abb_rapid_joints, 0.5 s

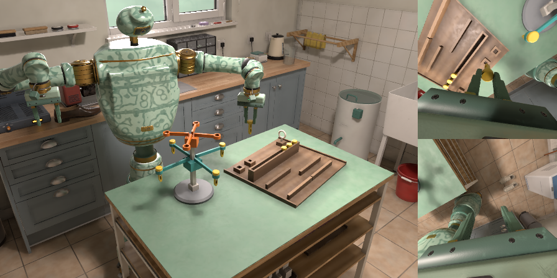R joints 100 81 -72 119 162 -145 98, 336 -394 368, -2 0 -100, 1 -100 0, 60. L joints 76 70 -64 104 130 -125 37, 427 403 267, 1 0 -100, -62 -78 -1, 25. Torso joints 430. Base. Camera 1648 -263 904, -83 32 -47, 36 93 -1
T_ROB_R: MoveAbsJ [99.7,80.7,-71.8,118.7,161.6,-145.3,97.9], vmax, fine, tool0;
T_ROB_R: g_MoveTo 59.9;
T_ROB_L: MoveAbsJ [75.9,70.3,-64.0,103.8,129.9,-124.9,37.2], vmax, fine, tool0;
T_ROB_L: g_MoveTo 25.4;
Set_torso [430.3];
Set_base [0.0,0.0,0.0];

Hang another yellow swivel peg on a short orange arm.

T_ROB_R: MoveAbsJ [99.6,80.8,-71.8,118.6,161.6,-145.2,97.8], vmax, fine, tool0;
T_ROB_L: MoveAbsJ [93.3,53.9,-73.8,108.5,144.2,-133.3,64.0], vmax, fine, tool0;
T_ROB_L: g_MoveTo 0.0;
Set_base [0.1,-0.1,0.0];
